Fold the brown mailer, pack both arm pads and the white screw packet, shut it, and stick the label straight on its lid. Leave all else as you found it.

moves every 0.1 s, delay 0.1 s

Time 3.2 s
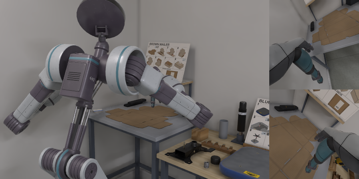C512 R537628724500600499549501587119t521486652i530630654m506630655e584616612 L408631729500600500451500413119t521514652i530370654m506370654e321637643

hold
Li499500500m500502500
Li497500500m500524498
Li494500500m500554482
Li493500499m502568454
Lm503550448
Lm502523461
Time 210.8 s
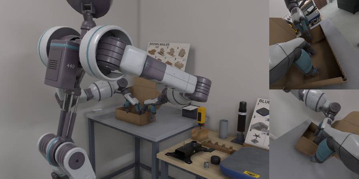C512 R520650713484597519430476568029t521524654i522592655m508556585e575574585 L492656742500600500416500554062t521483653i530400654m505400654e382614698

Rm500499514
Rm500499515 Lt499500500m501500501
R502523500m500500515
Rm500500516 Li501496501
Rm499501517
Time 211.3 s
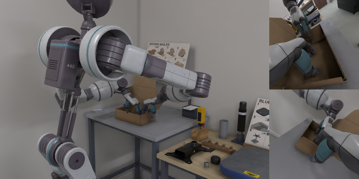C512 R520649713488598516430480568028t521524654i522592655m509554588e576569587 L492656742500600500416500554062t521483653i530400654m506400654e382614698

Rm499501518
R502524500496500501500t500504500i500497500m499501511
R502523500495499499500t500507499i500494500m500502505
R502521500493499498500m500502503e498496510
R502518500493500498500t500506500i501494500e498492512 Lm501500500
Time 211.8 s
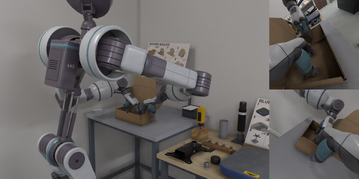C512 R520649713490598514429483568022t521529653i522588655m509554588e576568588 L492656742500600500416500554062t521483653i530401655m506400655e382614698

R502515499493500498500i500499500e498492510
R502512499494500498500t500503500e498495507
R502510499t500505500 Lt498501500
R502508500496500499500t500505500 Lt498501501i500497500
R501507500
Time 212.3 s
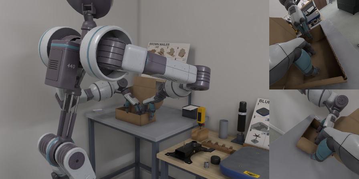C512 R521649712494600508429491569016t522535653i522588655m509554588e576562592 L492656742500600500416500554062t522483653i531401655m507400654e382614698

R500506502497500499500t500505500 Lm499500500
R500504503497500499500t500505500
R499502504497500499500t500505500 Lm499500501
R499502504497500499500t499505500 Lt497500500i499496501
R499503503t499505500
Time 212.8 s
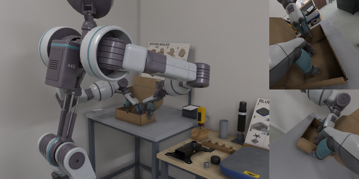C512 R520648713497600504428495570009t522542654i522588655m509554592e576559595 L492656742499600500416499554062t522483654i530401654m506401654e382614699

Rt500505500
Rt501506498i501492499
Rt502517493i503480495m500500497
Rt503527488i505470491m500499496
R500504503t504529487i505473490 Li499496500m500499501
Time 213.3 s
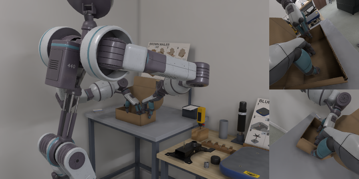C512 R520648712498600503428496570000t522548652i523579654m509554591e576558596 L492656742500600500416500555062t522483654i530401655m506401655e382614698

Rt504528488i504477492m500500496
Rt503528488i503480493m500500496 Lt496500500
Ri502483494m500500496 Li499495500
R499503503i503483494m500500496
R499507503t504526488i503483494m500500496 Lt496500499m500498500
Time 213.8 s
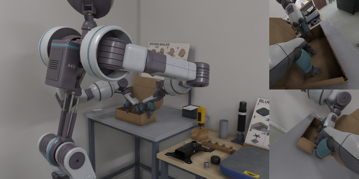C512 R521648712498600503429497570000t522550652i524574652m509554585e576558596 L492656742500600500416500555062t522484654i530401655m506401654e382614698

R499511503
R499515503t504525489i503484494m500500496
R500519502t503523490m500501497 Lm500498501
R500522502i503482493e497508502
R500525502 Lt497499500
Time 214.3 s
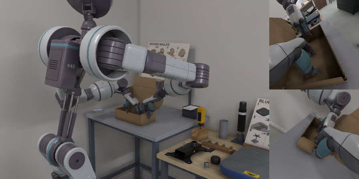C512 R521649712497600504429496570000t522551651i525574652m509554580e575559595 L492656742500600500416500554063t521484653i529401654m505401654e382614698

R499525502m500501499 Lt497499501i501496501m501498501
hold
hold
L500521501
Lt498499500
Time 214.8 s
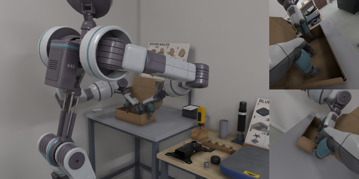C512 R521650712497600504429495570000t522551651i525574652m509556578e575559595 L492656742500600500416500554062t521483653i529400655m506400654e382614698

hold
hold
Li502496500
R500522502t502519493i502487496 Lm500499501
R499524502t502515495i501490498 Lt499500500
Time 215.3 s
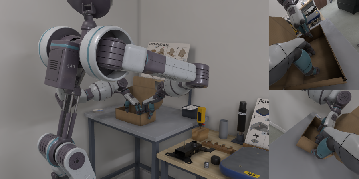C512 R521650712497600504429495570000t522550651i525574652m509556578e575559596 L492656742500600500416500554062t521483653i529400654m506400654e382614698

R499527502t501513496i500493498 Li502497501
R499528502t501512496i500494498
R499528502t501512496i500496499 Li501498501
Rt501511497i500498500 Lt499499501
Ri500499500
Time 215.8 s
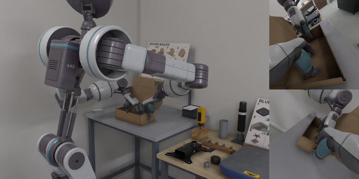C512 R520650713498600504429495570000t522547652i525572652m509556574e575560596 L492656742500600500416500554063t521483653i530400655m506401655e382614698

R500527500t501511497 Lt500499501
hold
R500526500498500502500t500507498i500499500m500500503 Li501498501
R500523499500499504500t500501500i500500501m500500501
R500521498502499506500t500499500i500501500 Li501499501
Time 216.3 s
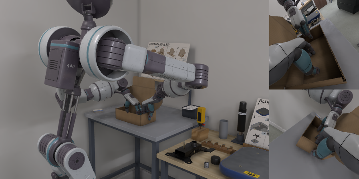C512 R520651713498600505428495570000t522545653i525572652m509556574e575560596 L492656742500600500416500554062t521483654i530400655m506401655e382614698

R501518498503500507500 Li501499500
R501517497503500506500t500501499i500502500
R500517498502500505500
Rt500498499i499506501m500499503
R499517499500501503500t500490499i498512501m500500508 Lt500500499i500500501m499499501
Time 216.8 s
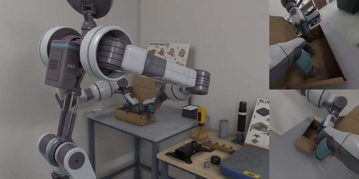C512 R520651714490599512429485568004t522541654i524574652m509557574e575567591 L492656742500600500416500554062t521483654i530400655m506401655e382614698

R499518499500501503500t500488499i498512502m500497515 Li500501500
R499518499500500502500t500489500m500498516
Rt500496500m499499522
Rt500500501
Rt500502500i500499500m499503519 Li500499500
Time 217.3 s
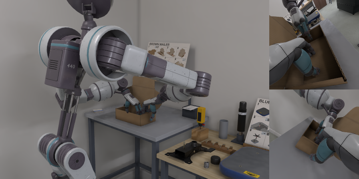C512 R520650713489598515430481568020t521529653i522586655m509551583e576568588 L492656742501600500416500555063t521485653i530401654m506402654e382614698

Rm499504518 Lt500497501m499497501
Rt500501500m499504518
R498519502m499505519 Lt500497501m499497501
R500511500495499500500m499506520e499496506 Lt500497501m500497501
R501503500495499499500m499508519
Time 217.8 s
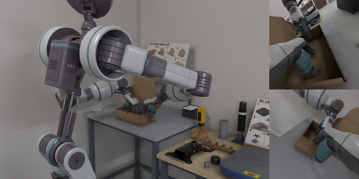C512 R520649713489598515430481569017t522531653i522586655m509551589e576568588 L492656742500600500416500555063t521484653i530401654m505402654e382614698

R500496501495499499500m499510517 Lt501497500m500496501
R500489502495500498500m499509515
R500481504494500496500m499507510 Lt500497500i500500501
R500474506494500495500m500498493e502466516
R498474506494500495500m501495487e500465517
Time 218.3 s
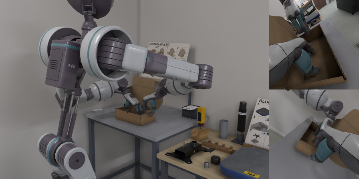C512 R521640712493599509429489569023t522531653i522585655m507561611e578559590 L492656742500600500416500555063t522483653i530399655m506400654e382614698

R499482505494500496500m501494487e499474513
R500493503m501497493e499488507 Li499502500m499498501
Rm500499496
R501504502m500499497 Lt499498500
Rm500499497
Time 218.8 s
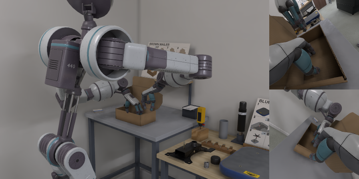C512 R520633712498600503429497570020t522531653i523585655m508556596e579548595 L492656742500600500416500555063t522483653i530400655m506400654e382614698

Li499502500
Rm500499498 Lt499497500
R501505504
R502505506 Lm500498501
R502504506
R501504505
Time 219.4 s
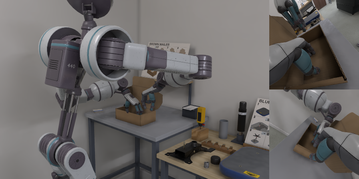C512 R521633713498600503428497570019t522531653i523585655m509554593e578548595 L492656742500600500416500555063t522484653i530400655m505401654e382614698

Li499503500
Lt498496500
hold
R503500490499502500500 L498511500500500500500
R506493467498506498500 L498493498502500499500e493502496
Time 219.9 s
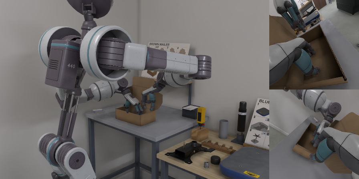C512 R520633714498600503429497570019t522531653i523585655m509554593e578549596 L492656742500600500416500555063t521484653i530400655m505401654e382614698

R507489462498507498500 L497474496503500498500
R503491476 L498457494504500497500t500501500i500500501m501500500
L496455493504500498500t501502500i500498500m500502499
L497459494503500498500t501503500i501498500m500502499
L498469498502500498500t501502500
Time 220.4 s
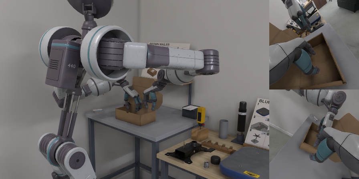C512 R522629702500600501434499575019t522531653i523585655m509554593e584541586 L491639740504600507416499555060t520482653i529402655m506400655e377612699

L499486499
hold
hold
hold
hold
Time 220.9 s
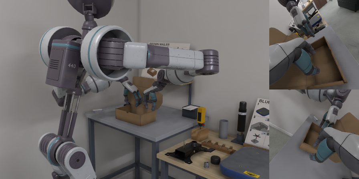C512 R523629702500600501434500575019t522531653i523585655m509554593e584541586 L491632739505600508416500555062t521483653i530401655m506400654e376609701

hold
R500502498 L500502501
R500501497
hold
L500502500
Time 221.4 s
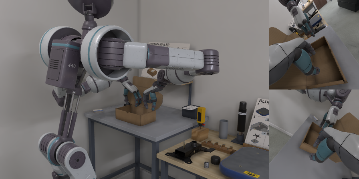C512 R523629702500600501434500575019t522531653i523585655m509554593e584541585 L491632740505600508416500555062t521483653i530401655m506400654e376609701

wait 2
Rt500499501i500503501m500500501
Rt499490502i500513502m499501513
Rt499474502i500528502m498512538
Rt500466500i503533500m497547556
Rt501466497i504531497m498572547
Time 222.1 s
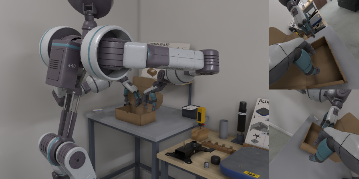C512 R523629702500600501434500575035t521521655i522598657m508555608e584541585 L491632740505600508416500555062t521483653i530401655m506400654e376609701

Rt501478496i507519497m499564524
hold
Rm500512499
hold
hold
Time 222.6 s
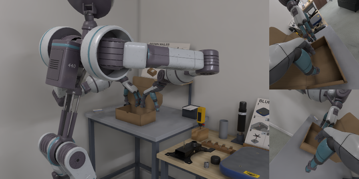C512 R523629702500600501434500575119t522487652i530629653m506629655e584541585 L491632740505600508416500555062t521483653i530401655m506400654e376609701

hold
hold
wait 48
R521498491t500506501i500495501m500499500e506498486 L479501509499485499500t500501500i500499500m500499500
R539496483499500500500t500510501i500491501m500495500e510498473 L459502518498471498500t500505500i500495500m500496500
R532496484t500512501i500488501m500492500e508500477 L450502524498464498500t500506500i500494500m500494500e447506472
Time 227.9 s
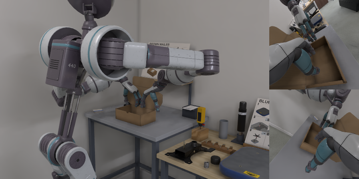C512 R525629701500600500433500575119t522488652i530629653m506630654e585541584 L489633741505600507412501548062t521483653i530401655m506400654e373610700

R511498493t500507500i500493500m500490500 L454501526499463498500e456507471
Rt500506500i500494500m500489500 L458503529499463498500e465508472
Rt499505500m500499500 L462505533498464498500e475509473
Rt500515501i500490501m500497500 L467504535498464498500e486511476
Rt500502500i500498500m500498500 L472504536499463498500e496513480
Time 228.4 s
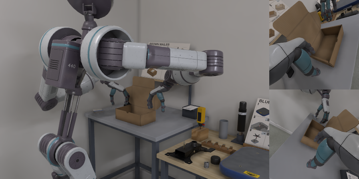C512 R533628697500600500434500575095t522501653i530616654m506617654e587541578 L465634755504600506401505484073t521489653i530395655m506394654e352613686

Rt500502500i500498500m500498500 L477504537500463499500e507516484
Rt500494500i500503500m500496500 L482503539500463499500
L487503541499463499500
R500501500 L491505543499463499500
L497504543500463499500
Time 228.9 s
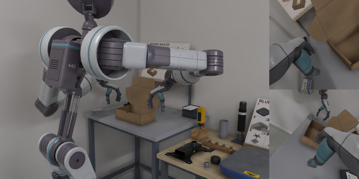C512 R533628697500600500434500575090t521503653i530613655m506614654e587541578 L454635775505600505432507427073t521489653i530395655m506394654e357621679

L502503543500463499500
L508503543500463499500
L513503543499463499500
L518503542499463500500
L522502542499463500500
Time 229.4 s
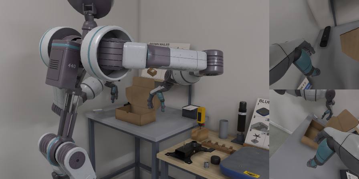C512 R533628696500600500434500575091t521503654i530613655m506613654e587541578 L455637798506600504493504400074t521489653i530395655m506394654e384625684

L527502540500463500500
L532501538500464500500
L535500534500466500500
L535499531500467500500
L526499520500477500500
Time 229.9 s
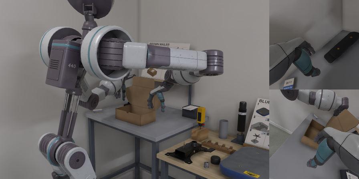C512 R533628697500600500434500575091t521503654i530613655m506613654e587541578 L468638819506600504555500417074t521489653i530395655m506394654e422613698

L513498509501490501500
hold
hold
hold
hold
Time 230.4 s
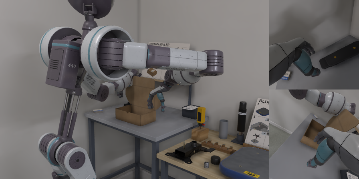C512 R533628697500600500434500575091t521503654i530613655m506613654e587541578 L475638824505600505571500430074t521489653i530395655m506394654e434603703

hold
R502499500 L502498500
R501497500
hold
R500500500
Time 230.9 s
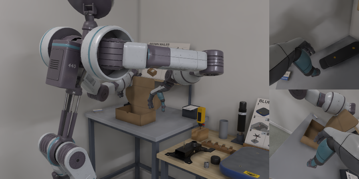C512 R534628697500600500434500575091t521503654i530613655m506613654e587541578 L475637824505600505571500430074t521489653i530395655m506394654e435603703

L500500500
hold
Le491497505
Le481495511
Le476493515
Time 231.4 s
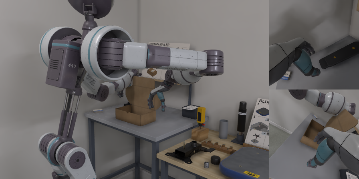C512 R534628697500600500434500575091t521503654i530613655m506613654e587541578 L476637824505600505571500430074t521489653i530395655m506394654e433603704

Le476492515
Le476490516
Le477487516
Le479486515
L500499500e480485515
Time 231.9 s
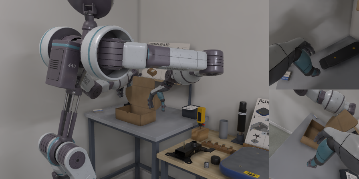C512 R534628697500600500434500575091t521503654i530613655m506613654e587541578 L475637824504600506571501430074t521489653i530395655m506394654e421598711

Le481484515
Le482483515
L500499501e483481515
Le485481513
hold
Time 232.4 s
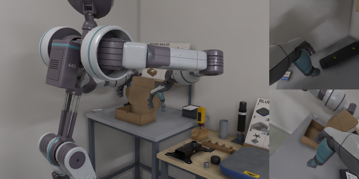C512 R534628697500600500434500575091t521503654i530613655m506613654e587541578 L475637824504600506571501430074t521489653i530395655m506394654e412590719

hold
hold
hold
hold
L502511502
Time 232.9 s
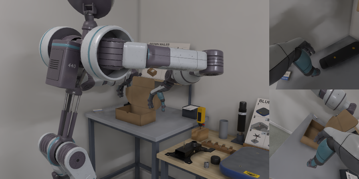C512 R534628697500600500434500575091t521503654i530613655m506613654e587541578 L475637824505600505571500430074t521489653i530395655m506394654e410587720

L504523505
L507530507
L508530509e519498498
L508530510e522497498
L507528509e523497497
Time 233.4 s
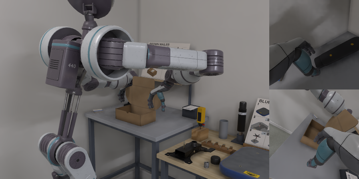C512 R534628697500600500434500575091t521503654i530613655m506613654e587541578 L478650828505600505571500430074t521489653i530395655m506394654e417587719

L505518505
hold
hold
Lt500497500i500501500m500502500
Lt500493500i500505500m500505500
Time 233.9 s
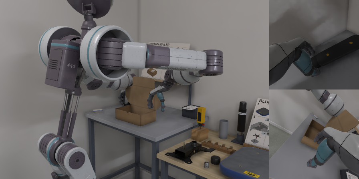C512 R533628696500600500434500575091t521503654i530613655m506613654e587541578 L479655830506600506571500430074t521489653i530395655m506394654e423585719

hold
L501506499i500505500m500505500
Lt500496500i500505500m500505500
Li500505500m500505500
Lt500497500i500505500m500505500
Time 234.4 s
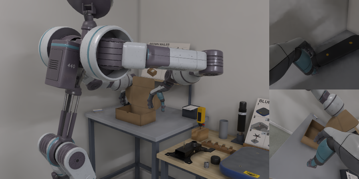C512 R533628696500600500434500575091t521503654i530613655m506613654e587541578 L479655830506600506571500430059t521481653i530402655m506402654e423586719

Lt500497500i500505500m500505500
Lt500501500i500505500m500505500
Li500506500m500501500
Lt501495499i500503499
Lt501484498i500507499m500502499
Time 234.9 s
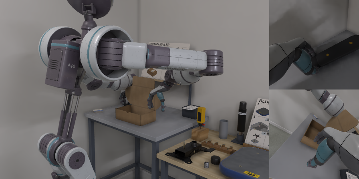C512 R533628696500600500434500575091t521503654i530613655m506613654e587541578 L479655830506600506571500430054t521482653i530408655m506407654e423586719

Lt501489499i500503499m500502499
Lt500494500m500502500
hold
hold
L488508489
L476508478
